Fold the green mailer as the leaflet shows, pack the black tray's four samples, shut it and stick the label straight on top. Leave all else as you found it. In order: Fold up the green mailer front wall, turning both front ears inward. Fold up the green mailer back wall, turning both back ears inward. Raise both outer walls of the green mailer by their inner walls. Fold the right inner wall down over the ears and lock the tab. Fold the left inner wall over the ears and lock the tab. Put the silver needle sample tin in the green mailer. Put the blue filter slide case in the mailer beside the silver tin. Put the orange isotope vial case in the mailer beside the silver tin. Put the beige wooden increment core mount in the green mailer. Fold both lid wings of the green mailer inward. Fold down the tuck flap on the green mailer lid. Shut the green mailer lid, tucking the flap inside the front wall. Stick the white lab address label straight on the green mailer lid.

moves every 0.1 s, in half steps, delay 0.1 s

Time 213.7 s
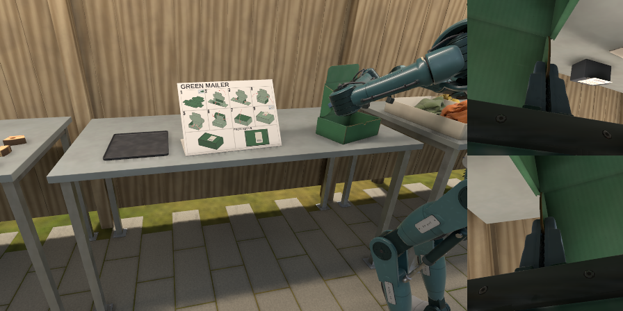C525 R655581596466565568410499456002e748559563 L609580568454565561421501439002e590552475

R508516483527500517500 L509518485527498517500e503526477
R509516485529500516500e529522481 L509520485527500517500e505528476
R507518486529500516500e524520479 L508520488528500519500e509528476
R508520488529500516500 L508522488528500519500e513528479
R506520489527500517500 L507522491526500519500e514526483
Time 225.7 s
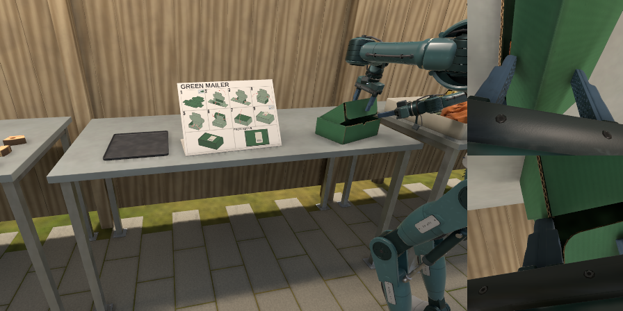C525 R671594578428540556439500421000e783551556 L645583573488597520448477582065e605517505

L493528509e503504501
L494528507501498502505
L496528502
L501528497497500499504
L505518491488500492500
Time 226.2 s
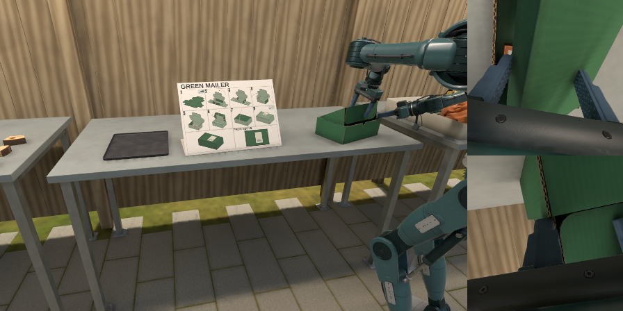C525 R671594578428540556439500421000e783550556 L645589573486596522448474581078e606519505

L507508486479500487509
L510506483476500484500
L510506483476500484508
L512512482479500487500
L508518488483500490500
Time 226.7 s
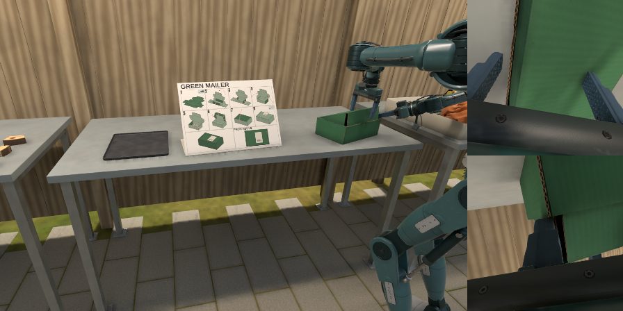C525 R671594578428540556439500421000e783550556 L647590569497600505446494584096e607522506

L507522491
L505524496
L503524497
L502522499
L502520499
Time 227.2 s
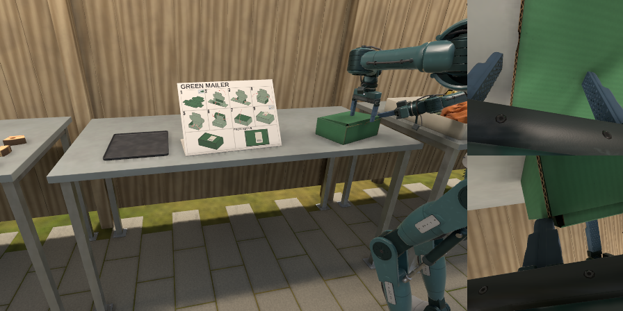C525 R671594578428540556439500421000e783550556 L648595568499600501446499584095e608526506

L502518499
L502514499
L502514499
hold
hold
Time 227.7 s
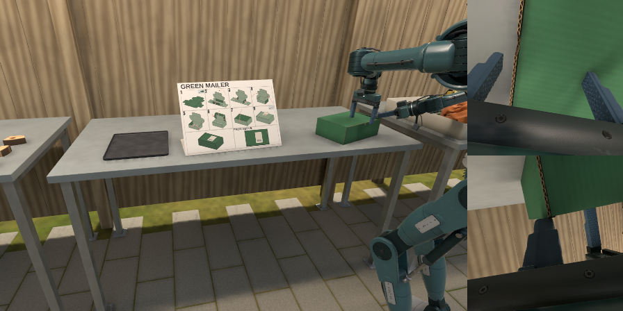C525 R671594578428541556439500421000e783550556 L648596568499600502446498584095e609526506

R506494504 L502500499
R510474509500498496510 L499486498
R506458513516496497506 L493474490
R499454513532494497508e505486507 L483470475497500499490e469476485
R493456514544490496500e500494504 L461474451
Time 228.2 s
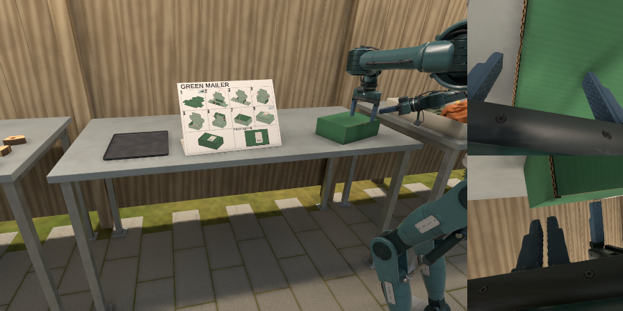C525 R672587580427536558441511420004e785547557 L646592566500600500447500585090e605523504

R492460517554488494506e497502499 L443480429499500498486
R489462516559488494500e497504499 L433482416
R489462514559488496504 L431482410500500500491
R490462513557488495500 L431482410
R490462511557488495504 L429482411498500501491
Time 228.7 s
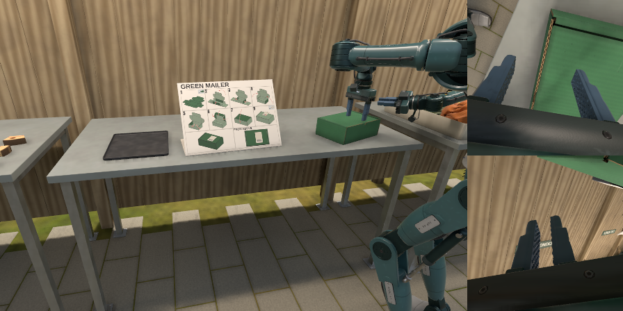C525 R670576585421507561452555432014e784547557 L628587544500600501447499585067e583519484

R490462511557488495500 L429482411497502499500
R490464511557486495503 L429482411497502499491
R490464511557486495500 L431482412e462480397
R490464511557488495504 L436482419
R489464509557488497500e490488513 L461490449
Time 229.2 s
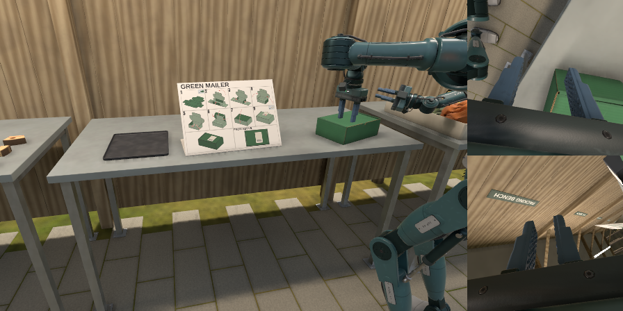C525 R667565588414481548462586466025e783546558 L609581520500600500447500585050e571514456

R489464509557488497504e489484516
R491466508557488495500
R497472508553488492500
R519484509532492484500
R548498516509496476503
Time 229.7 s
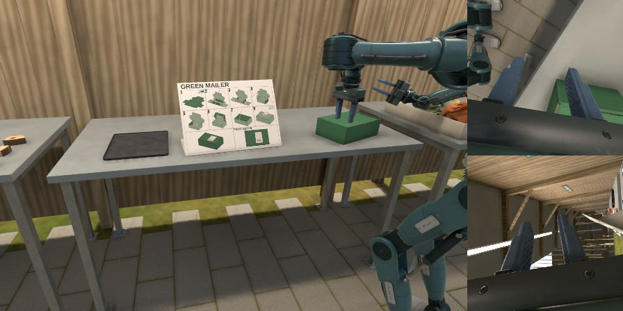C525 R666557590408470526471595506029e783540561 L607581518500600500447500585050e570514453

R579506522498498475500
R601510528495500478500 L500500500
R611510530497502482500
R611510530495500483500
R611512530495500483500
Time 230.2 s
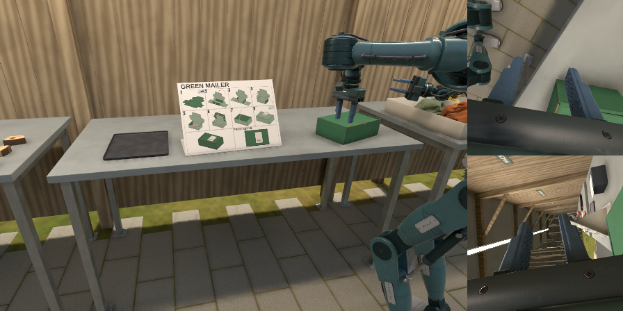C525 R693560597404490526491600502032e801524551 L607581518500600500447500585050e570514453

R612510532495500483503
R611510530495500483500
R604510529495502483500
R564506516
R519502505498500496500
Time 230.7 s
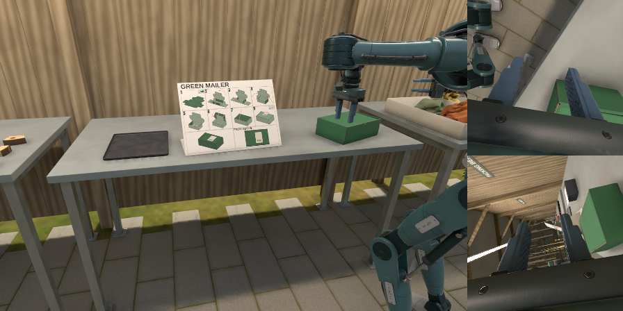C525 R720562604404506527505600498035e810514541 L607581518500600500447500585050e570514453

hold
R498500501
B500500501
B504503507
B512508519
B521514532
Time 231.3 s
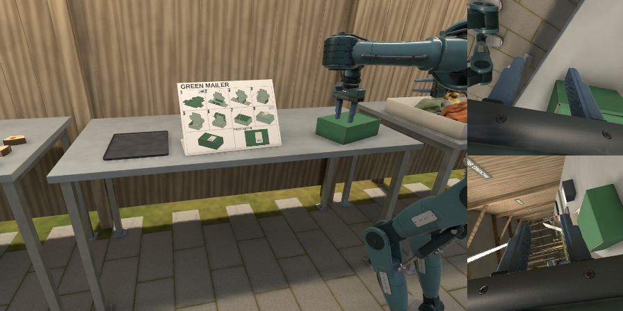C525 R717562605403506525506600498035e805514545 L605581517500600500446500584050e568514451

B528519545
B534524555
B538528563
B542531570
B544533573
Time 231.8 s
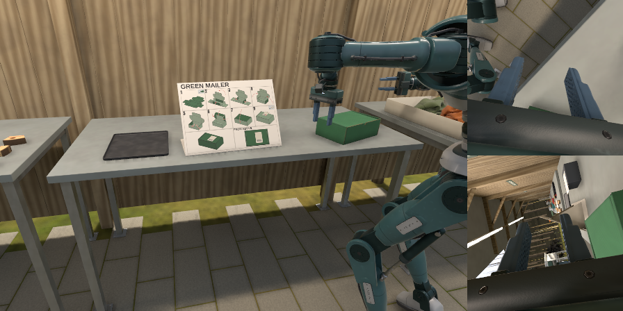C525 R666562613400506505506600499035e761514573 L575581504500600500430500572050e551514430

B543533572
B542532570
B540529566
B536526561
B530522551
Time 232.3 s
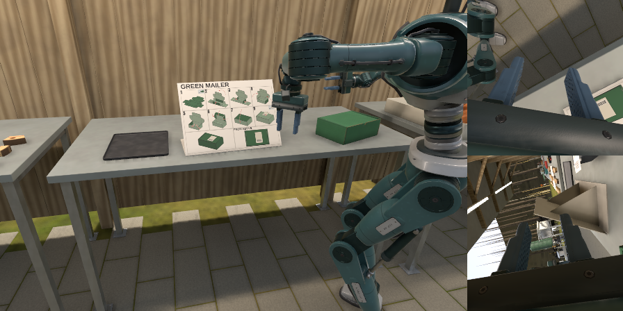C525 R599562606403506478506600501035e703514593 L539581477500600500414500550050e537514400

B524517540
B517512527
B509506514
hold
hold
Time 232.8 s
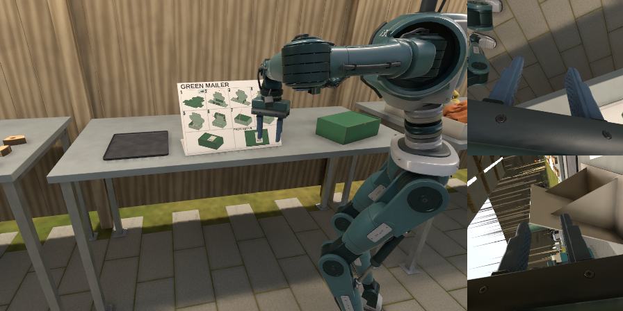C525 R571563598406507467506600502035e682514597 L527581463500600500409500540050e534514389

hold
hold
hold
hold
R492504501
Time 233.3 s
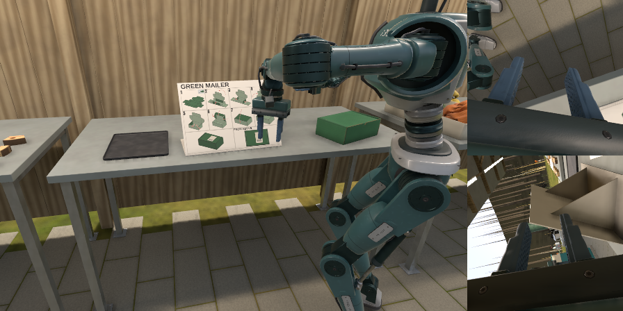C525 R572562598406506468506600502035e682514597 L528581463500600500409500541050e534514389

R451526504
R409550507
R390560508
R387560510
R388560509
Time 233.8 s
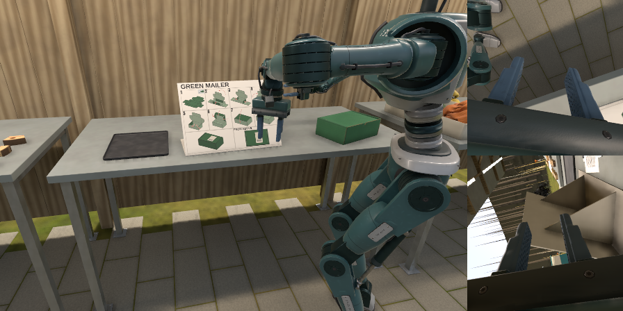C525 R553573600406506467506600502035e661529601 L528581463500600500409500541050e534514389

R397556508
R434536504500502500500
R477510503
hold
hold
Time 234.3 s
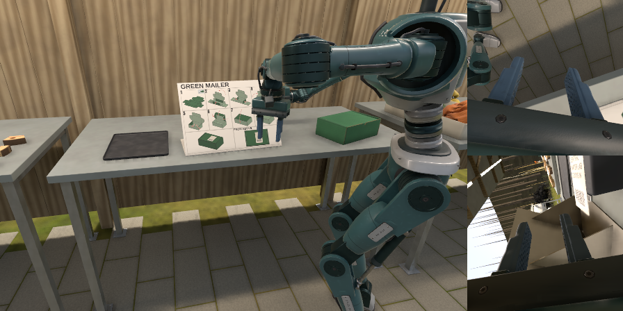C525 R535582601406506468506600502035e647537599 L528581463500600500409500541050e534514389

R505534487
R509566474500500500497
R501568471500498500500
R488548477
R474528481
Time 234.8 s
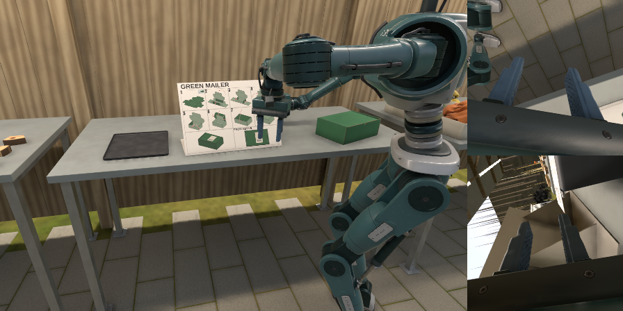C525 R535594596406506467505600502032e643544596 L528581463500600500409500541050e534514389

R465512485500500500497
R460504487
R459504485
R459506485
R461506486e458500488
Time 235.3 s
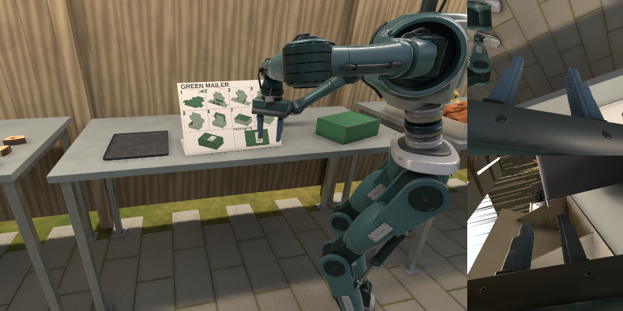C525 R525597592406506467505600502029e633548592 L528581463500600500409500541050e534514389

R477502492e473496494
R493500499
hold
R500500500500500500470
hold
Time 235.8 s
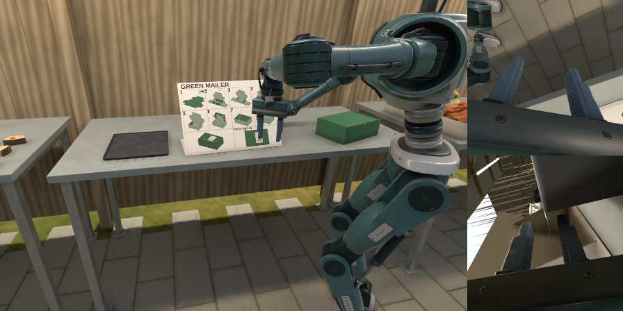C525 R521598591406506467505600502029e630548592 L528581463500600500409500541050e534514389

hold
hold
hold
hold
hold
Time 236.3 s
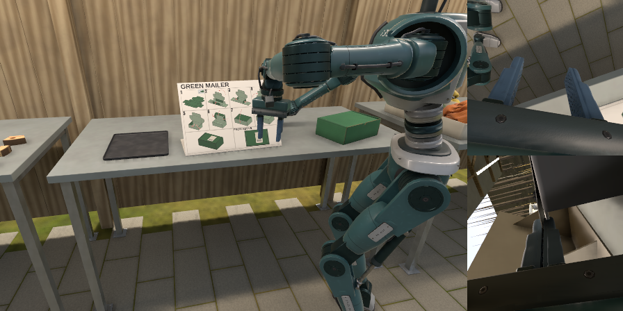C525 R521598591406506467505600502000e630548592 L528581463500600500409500541050e534514389

hold
R500496500
R500490500
R499486503
R499482503
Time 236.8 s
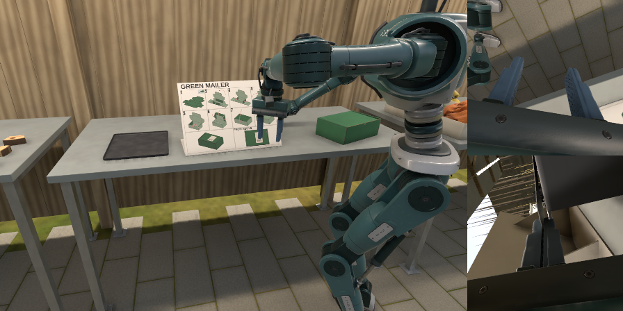C525 R521596591406506467505600502000e630547592 L528581463500600500409500541050e534514389

R498476505
R498470505
R497462508
R499454503
R504446489
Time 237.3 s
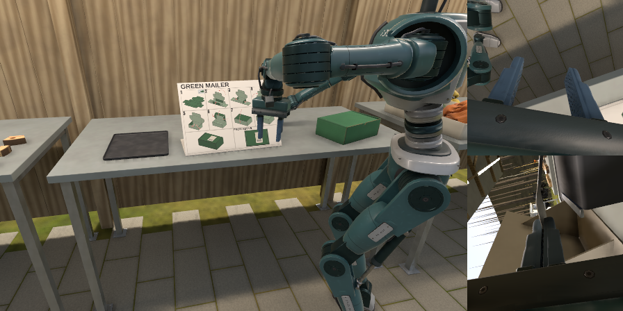C525 R520588592406506467505600502000e633541596 L528581463500600500409500541050e534514389

R511444480
R509462485
hold
R499500498500500500500
hold
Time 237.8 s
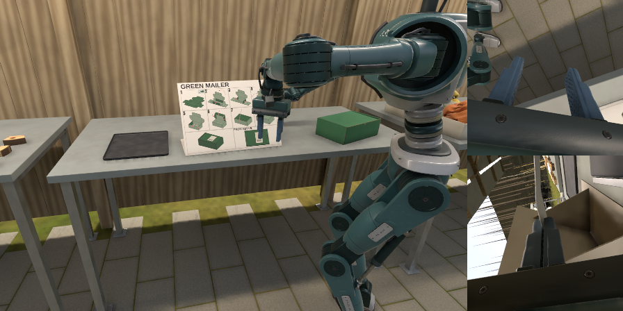C525 R522579589406506467506600502000e638537598 L528581463500600500409500541050e534514389

hold
R540484482489482494500 L505492546513504525496
R584470463478464485500e540436522 L508484595525506548493
R605464461473458483500e537428521 L514478614530508554500
R606464458473458483500e532434514 L514478614531510556496
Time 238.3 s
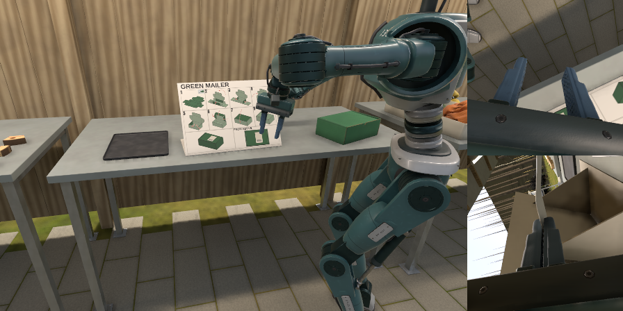C525 R534574584413508451513599493000e644526602 L529579476477597512413474542043e530514398

R604464459473456483500 L513476610531510556500
R599466461476458484500 L515472611531508556497
R562480477485474491500 L515472611531508556500
R523492492 L516468613532510558496e504530620
L516468608531508556500e512524617
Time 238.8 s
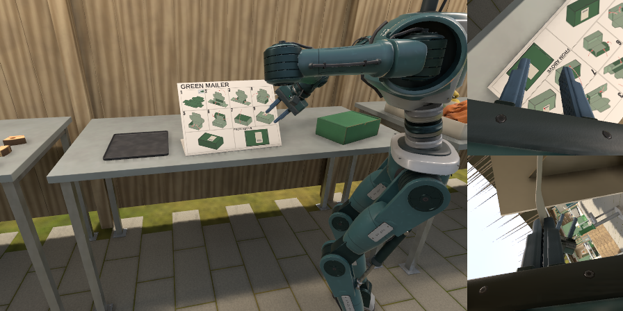C525 R556567576433505426528594481000e652519603 L534572507435565540444424532033e528521428

R500500500500498500500 L518468601529508553500e522524610
L513480564519506533500e516512567
L504492520e507504521
hold
L499500498500500500500
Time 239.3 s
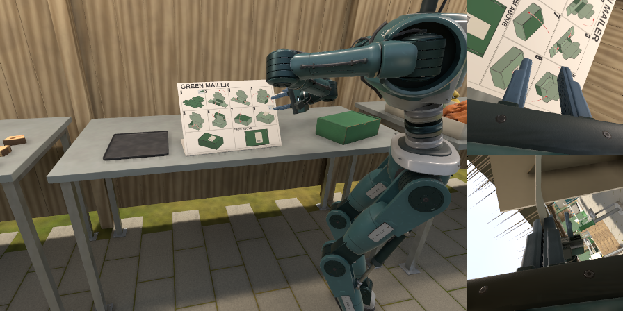C525 R556566576434505425528594481000e651519603 L537566524422534552472406519032e531524443

B499499499
B494497495
R502500499 B486492488
L502498499 B476486480
B466481472
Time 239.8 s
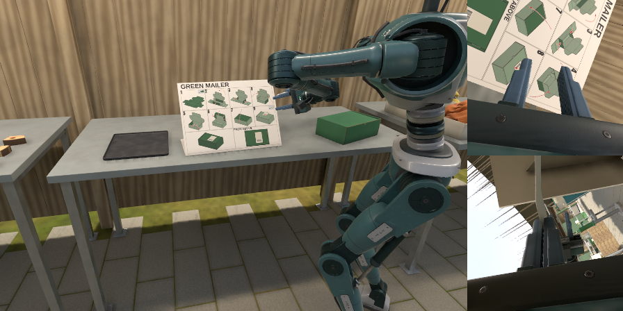C525 R561567577433505426528594481000e657519603 L541567526423534554472406520032e534524445

B458477465
B452474460
B447472455
B443470453
B443470452
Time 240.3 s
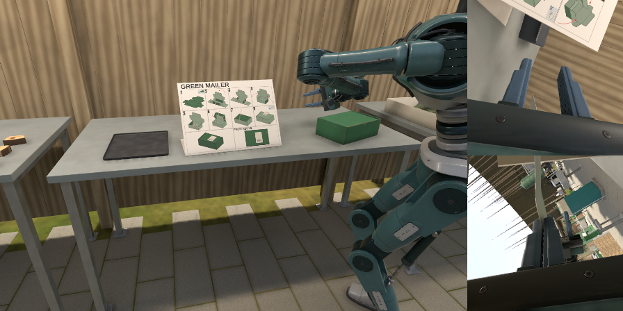C525 R610567590422505438525594477000e715519599 L582566542432534565475406524032e566524465

B444470453
B446472455
B451474459
B459478465
B466481471
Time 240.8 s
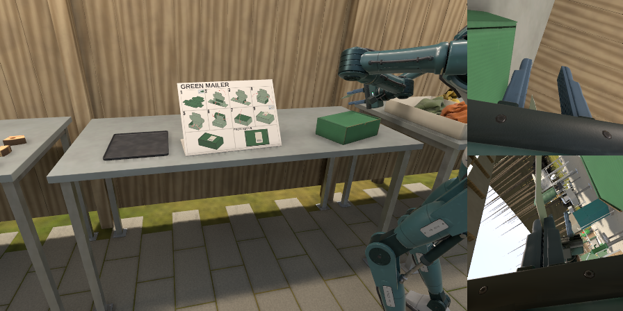C525 R660566594413505451520594473000e759519588 L625566551443534575480406527032e593524476

B476487479
B485492487
hold
hold
R492502497 L501502506 B500500500
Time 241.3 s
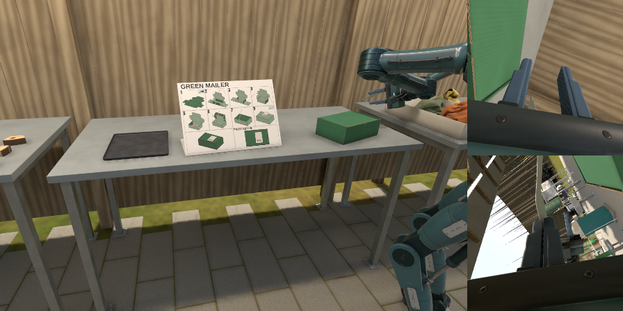C525 R682566593410505457519594472000e780519580 L644566553449534579482406529032e607524480

R467504479 L511502536500504500500
R439506459500502500500 L523500562500506500500
R422508451 L514500548
R419510450500502500500e450506515 L503502516499502498500
R422510451500504500500e445506515
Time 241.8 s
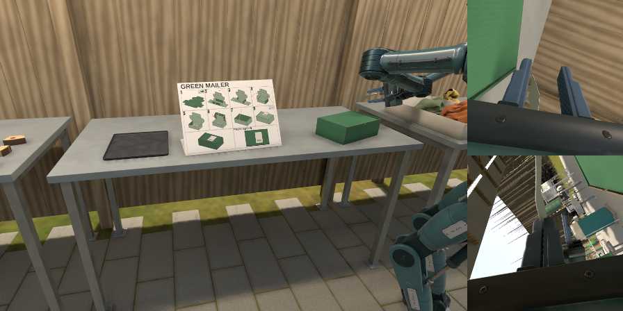C525 R670568585410505457518594471000e775520582 L647567562451534580482406529032e611525485

R421510449
R422510451
R428506455500502500500
R458504473
R488502492
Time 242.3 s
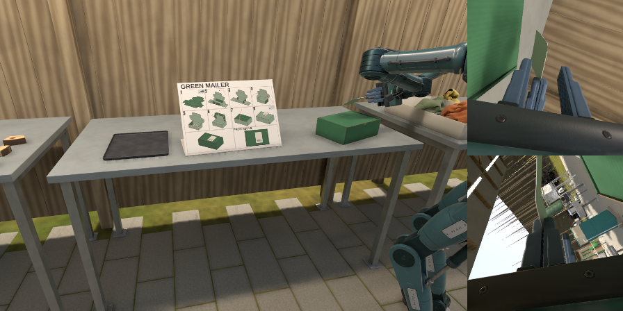C525 R648570571409505459518594471000e759524585 L647567562451535580482406530032e611525484

hold
hold
L492506512
L485512526500500500497
L482514529
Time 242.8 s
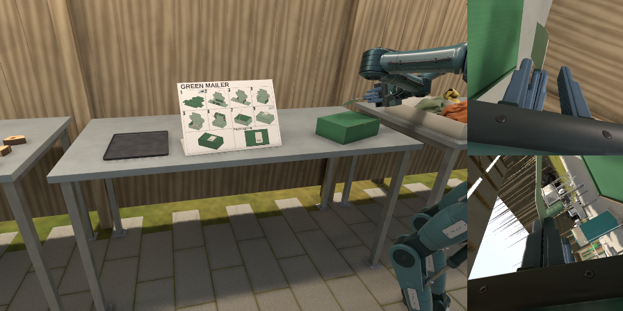C525 R647571571409505460518594471000e759525585 L646568564451535580482406530032e611525484

L482512529e504500505
L482512529e504500505
L483512527e504498505
L489508516e500500500
hold
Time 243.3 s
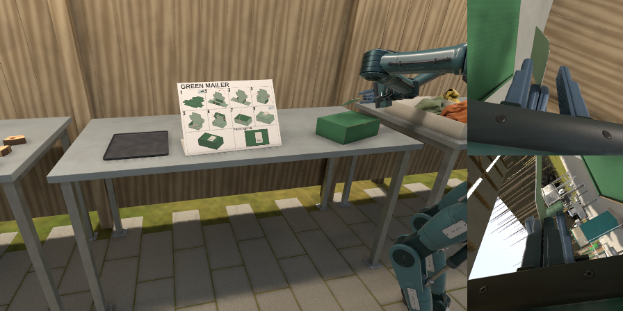C525 R647570571409505460518594471000e759525585 L641571572451535580482406530029e612525485

hold
L502500499501500502471
hold
L500500500500500500500
hold
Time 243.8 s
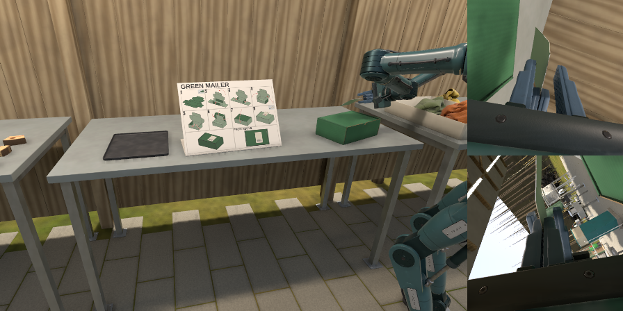C525 R648571571409505460518594471000e759525585 L641571572451534580482406529014e612526485

hold
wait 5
L503498501
hold
hold
hold
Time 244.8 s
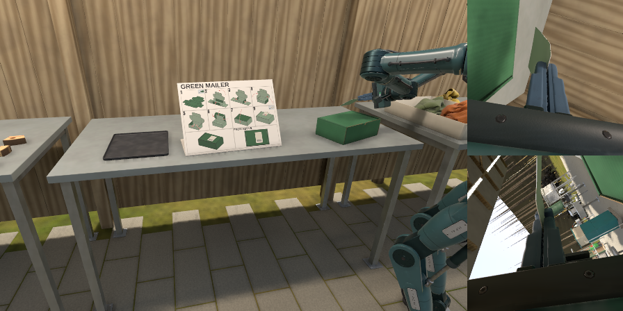C525 R648570571409504460518594470000e759525585 L641571572451534580482406529000e612526485

R499500498500500500518
hold
hold
R498500501
hold
hold
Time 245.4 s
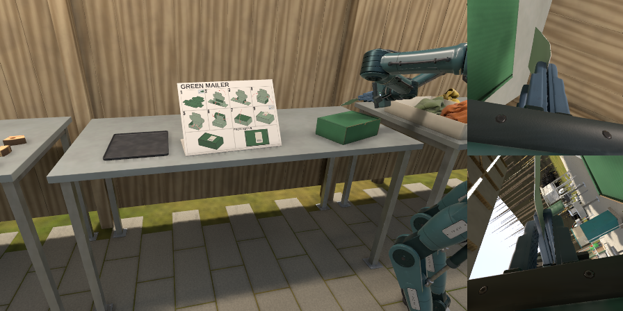C525 R647571571409504460518594470018e759525585 L642571572451534580482406529000e612526485

R508500503
R522498510
R532498514
R535498515
R535498515
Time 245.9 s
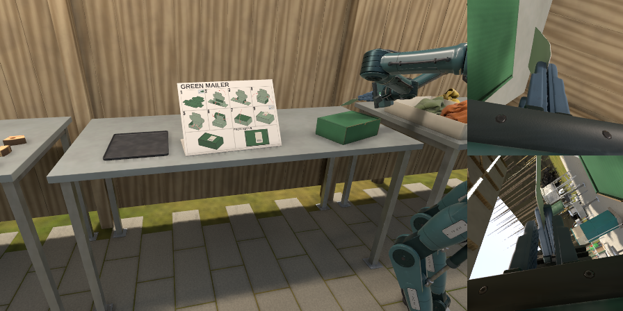C525 R653570574409505460518594471018e764523585 L642571572451534580482406529000e612526485

R535498515
R531492521508514508505 L500508500
R521478532518540523500 L500522500
R519472540525556533508 L502524499
R523470542526560535500 L502514499
